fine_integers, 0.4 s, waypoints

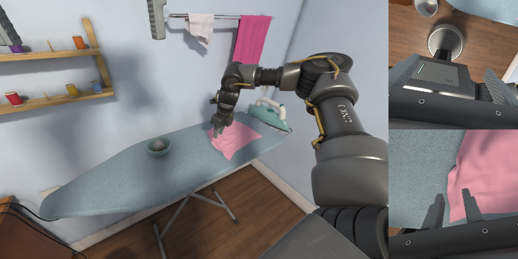R 563 -415 965, 13 4 -99, 28 -96 0, 31. L 314 -40 1390, 0 0 -100, 0 -100 0, 110. Camera 127 -43 1391, 71 -39 -58, -48 -88 0
56330,-41513,96505,-30822,-4355,-2167,3066,31412,-4047,138992,-31412,6,-3,11000

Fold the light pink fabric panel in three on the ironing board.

57241,-40760,89308,-31150,-2129,-1923,3066,31425,-4036,138986,-31417,16,-3,11000
